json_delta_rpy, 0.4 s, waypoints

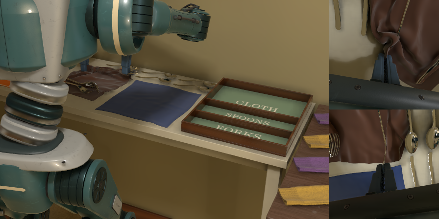R 518 -85 52, 2 7 -100, 97 -25 0, 4. L 585 86 19, 0 0 -100, -97 26 0, 4. Base. Camera -992 -493 719, 87 16 -46, 18 -98 1

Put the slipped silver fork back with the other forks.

{"right": {"position": {"x": 0.1, "y": 0.1, "z": 0.2}, "rotation": {"roll": 0.2, "pitch": -0.2, "yaw": 0.0}, "grip": 0.04}, "left": {"position": {"x": 4.9, "y": 13.5, "z": 3.5}, "rotation": {"roll": -0.3, "pitch": 0.4, "yaw": 0.1}, "grip": 0.04}}
